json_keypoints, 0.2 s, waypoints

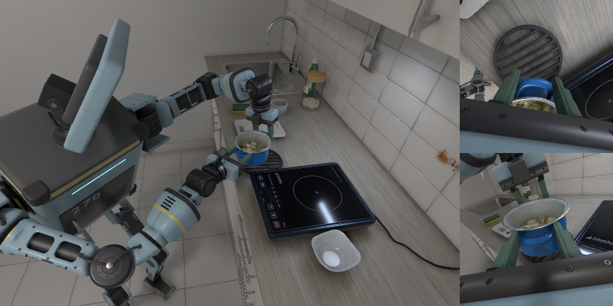R 389 383 149, 3 99 -11, 100 -3 0, 53. L 396 529 137, 15 5 -99, 99 -4 14, 52. Camera 778 -220 753, -45 62 -64, 81 59 0
{"right": {"points": [385.9, 263.3, 161.9, 352.8, 383.6, 148.9, 426.1, 381.5, 149.0]}, "left": {"points": [378.2, 523.0, 255.1, 431.1, 528.1, 141.7, 360.1, 530.6, 131.4]}}

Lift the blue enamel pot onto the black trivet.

{"right": {"points": [374.7, 266.9, 152.0, 344.1, 386.5, 138.8, 407.8, 385.9, 139.1]}, "left": {"points": [363.4, 529.5, 245.3, 410.9, 535.0, 130.9, 349.4, 535.9, 122.3]}}
